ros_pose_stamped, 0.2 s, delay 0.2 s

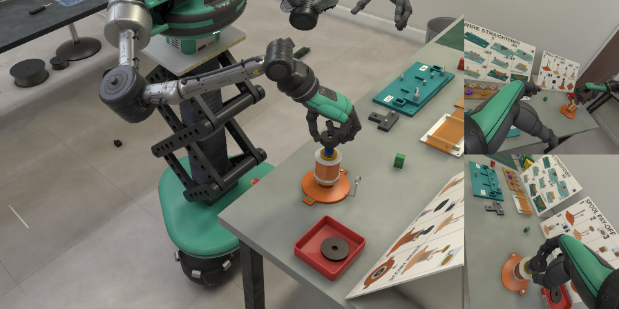R 592 -158 153, 0 1 -100, 74 68 1, 36, tips 15 22 124, 23 73 125, 6 73 125, -10 40 65, -22 39 59. L 465 203 245, 6 -87 -49, -100 -5 -4, 96, tips 15 12 123, 21 -106 124, 4 -106 125, -13 -107 122, -28 -104 102. Camera 995 -793 779, -55 49 -67, 71 70 -7
right_pose: {position: {x: 0.5924, y: -0.1577, z: 0.1530}, orientation: {x: -0.402, y: -0.916, z: -0.003, w: 0.000}}
right_gripper: {position: 0.0358}
right_thumb: {thumb_x: 0.0151, thumb_y: 0.0224, thumb_z: 0.1240}
right_index: {index_x: 0.0235, index_y: 0.0731, index_z: 0.1253}
right_middle: {middle_x: 0.0064, middle_y: 0.0733, middle_z: 0.1249}
right_ring: {ring_x: -0.0099, ring_y: 0.0400, ring_z: 0.0650}
right_little: {little_x: -0.0216, little_y: 0.0391, little_z: 0.0586}
left_pose: {position: {x: 0.4653, y: 0.2034, z: 0.2454}, orientation: {x: 0.617, y: -0.602, z: 0.379, w: 0.336}}
left_gripper: {position: 0.0960}
left_thumb: {thumb_x: 0.0150, thumb_y: 0.0120, thumb_z: 0.1231}
left_index: {index_x: 0.0211, index_y: -0.1056, index_z: 0.1242}
left_middle: {middle_x: 0.0040, middle_y: -0.1062, middle_z: 0.1253}
left_ring: {ring_x: -0.0126, ring_y: -0.1069, ring_z: 0.1215}
left_little: {little_x: -0.0281, little_y: -0.1044, little_z: 0.1022}

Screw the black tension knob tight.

right_pose: {position: {x: 0.5924, y: -0.1574, z: 0.1526}, orientation: {x: -0.590, y: -0.807, z: 0.000, w: 0.001}}
right_gripper: {position: 0.0185}
right_thumb: {thumb_x: 0.0178, thumb_y: 0.0555, thumb_z: 0.1128}
right_index: {index_x: 0.0219, index_y: 0.0553, index_z: 0.1210}
right_middle: {middle_x: 0.0058, middle_y: 0.0562, middle_z: 0.1196}
right_ring: {ring_x: -0.0099, ring_y: 0.0400, ring_z: 0.0608}
right_little: {little_x: -0.0207, little_y: 0.0398, little_z: 0.0547}
left_pose: {position: {x: 0.4652, y: 0.2032, z: 0.2454}, orientation: {x: 0.617, y: -0.602, z: 0.379, w: 0.336}}
